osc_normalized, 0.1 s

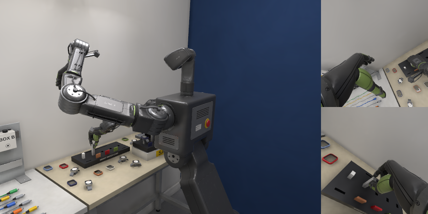R 581 118 91, 21 -2 -98, 98 -3 21, 2, tips 16 34 124, 16 59 125, 6 45 63, -10 43 55, -22 42 51. L 498 291 462, 0 0 -100, -100 0 0, 96, tips 15 12 123, 21 -106 124, 4 -106 125, -13 -107 122, -28 -104 102. Base. Camera -532 947 657, 58 -78 -23, -80 -60 3

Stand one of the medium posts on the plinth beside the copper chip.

[0.000, 0.000, 0.000, 0.000, 0.000, 0.000, 1.00, 0.000, 0.000, 0.000, 0.000, 0.000, 0.000, 0.000, 0.000, 0.000, 0.000, 0.000, 0.000, 0.000, 0.000, 0.000, 0.000, 0.000, 0.000, 0.000, 0.000, 0.000, -1.00, 0.000, 0.000, 0.000, 0.000, 0.000, 0.000, 0.000, 0.000, 0.000, 0.000, 0.000, 0.000, 0.000, 0.000, 0.000, 0.000, 0.000, 0.000]
